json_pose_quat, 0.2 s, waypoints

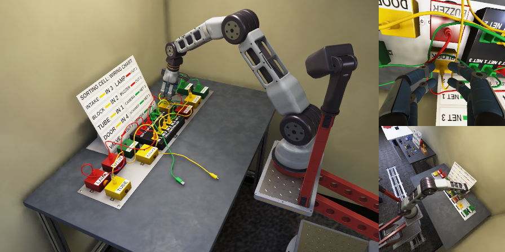R 964 -174 103, 21 4 -98, -13 99 1, 24, tips 19 -20 147, 18 20 147, -18 19 146, -18 -20 146. Base. Camera 270 1028 930, 35 -72 -60, -91 -42 -2
{"arm": {"position": [0.964, -0.174, 0.103], "rotation": [0.105, -0.066, 0.992, 0.011], "gripper": 0.024, "thumb": [0.019, -0.020, 0.147], "index": [0.018, 0.020, 0.147], "middle": [-0.018, 0.019, 0.146], "ring": [-0.018, -0.020, 0.146]}, "base": [0.000, 0.000, 0.000]}

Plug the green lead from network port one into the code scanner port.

{"arm": {"position": [0.956, -0.160, 0.134], "rotation": [0.083, -0.057, 0.995, 0.015]}}
